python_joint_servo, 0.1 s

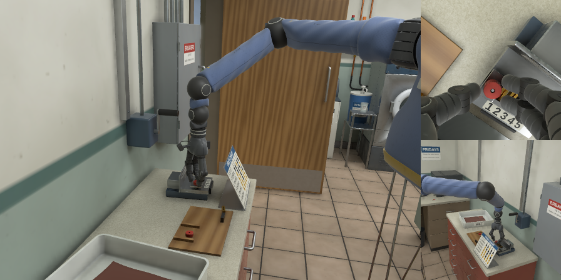R joints 99 60 -125 100 -61 -1 -165, 698 -503 90, 1 0 -100, 41 -91 0, 26, tips 0 -25 177, 15 23 178, -15 24 178. Torso joints 906. Camera 676 745 650, -2 -95 -30, -100 1 3
arm.servo_j([1.719, 1.047, -2.188, 1.751, -1.069, -0.023, -2.885])
arm.gripper.move(0.026)
arm.move_thumb(0.000, -0.025, 0.177)
arm.move_index(0.015, 0.023, 0.178)
arm.move_middle(-0.015, 0.024, 0.178)
torso.move(0.906)

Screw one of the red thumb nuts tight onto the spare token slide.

arm.servo_j([1.719, 1.047, -2.187, 1.749, -1.070, -0.021, -2.885])
arm.gripper.move(0.022)
arm.move_thumb(0.000, -0.021, 0.177)
arm.move_index(0.015, 0.020, 0.178)
arm.move_middle(-0.015, 0.021, 0.178)
